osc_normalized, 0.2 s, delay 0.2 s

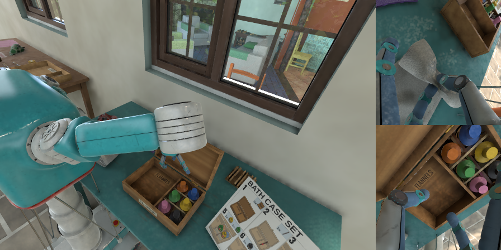R 330 -376 201, 1 1 -100, -100 0 -1, 40, tips 0 -26 123, 96 0 109, 0 27 123, -96 0 108. L 272 9 88, 15 -77 -62, 11 -61 78, 2, tips 0 6 123, 75 0 122, 0 -10 120, -75 0 122. Base. Camera -80 -699 811, 67 42 -61, 59 -80 10

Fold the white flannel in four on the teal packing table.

[0.000, 0.000, 0.000, 0.000, 0.000, 0.000, 0.37, 0.000, 0.000, 0.000, 0.000, 0.000, 0.000, 0.000, 0.000, 0.000, 0.000, 0.000, 0.000, -0.015, 0.067, -0.054, -0.056, -0.007, -0.002, 1.00, 0.000, 0.000, 0.000, 0.000, 0.000, 0.000, 0.000, 0.000, 0.000, 0.000, 0.000, 0.000, 0.000, 0.000, 0.000]
